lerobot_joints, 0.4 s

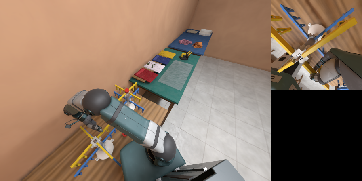R joints -49 49 85 96 7, 285 286 260, -72 -70 -5, 11 -3 -99, 3, tips 15 34 124, 16 60 125, 6 45 63. Torso joints 650. Base. Head -20 48. Camera 14 146 881, 63 -23 -74, -34 -94 0
{"j1.pos": -48.7, "j2.pos": 49.2, "j3.pos": 84.8, "j4.pos": 96.0, "j5.pos": 7.4, "grip.pos": 3, "thumb_x.pos": 14.5, "thumb_y.pos": 34.4, "thumb_z.pos": 124.2, "index_x.pos": 15.6, "index_y.pos": 59.7, "index_z.pos": 125.4, "middle_x.pos": 6.4, "middle_y.pos": 45.2, "middle_z.pos": 62.6, "t1.pos": 650.0, "forward.pos": 0.0, "left.pos": 0.0, "turn_left.pos": 0.0, "pan.pos": -20.1, "tilt.pos": 47.5}

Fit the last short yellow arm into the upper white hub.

{"j1.pos": -48.7, "j2.pos": 49.2, "j3.pos": 84.8, "j4.pos": 96.0, "j5.pos": 7.4, "grip.pos": 15, "thumb_x.pos": 14.6, "thumb_y.pos": 26.5, "thumb_z.pos": 124.4, "index_x.pos": 15.2, "index_y.pos": 68.2, "index_z.pos": 125.5, "middle_x.pos": 6.4, "middle_y.pos": 43.7, "middle_z.pos": 65.6, "t1.pos": 650.0, "forward.pos": 0.0, "left.pos": 0.0, "turn_left.pos": 0.0, "pan.pos": -20.0, "tilt.pos": 47.5}
